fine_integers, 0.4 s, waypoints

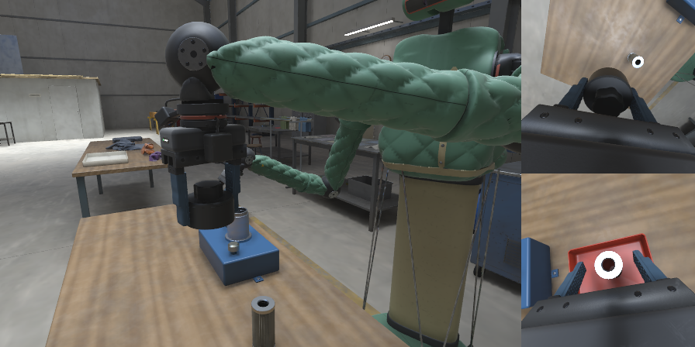R 459 -692 101, 59 -28 -76, -43 -90 0, 85. L 961 -126 326, 0 0 -100, -98 18 0, 71. Camera 1231 201 476, -75 -63 -23, -64 77 -2
45943,-69169,10145,27433,-6197,10152,8533,96068,-12566,32627,-20062,24163,20,7113

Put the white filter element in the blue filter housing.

45339,-68878,12621,27403,-6178,10209,8529,96015,-12452,32754,-20069,24162,14,6131
